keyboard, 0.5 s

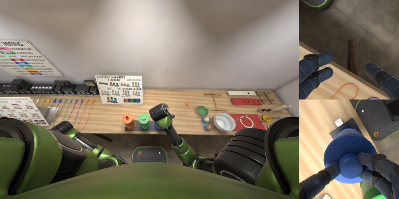R 83 700 258, 2 100 -3, -47 -2 -88, 21, tips 0 -19 144, 12 20 146, -12 19 146. L -519 755 90, 0 100 0, -88 0 -48, 43, tips 0 31 145, 12 -30 147, -12 -30 146. Base. Camera 924, 0 86 51, 100 0 0

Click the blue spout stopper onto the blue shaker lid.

R> f17 s1 x15 thumb 0 2 -3 index 0 2 1 middle 0 1 0 L> s1 x1
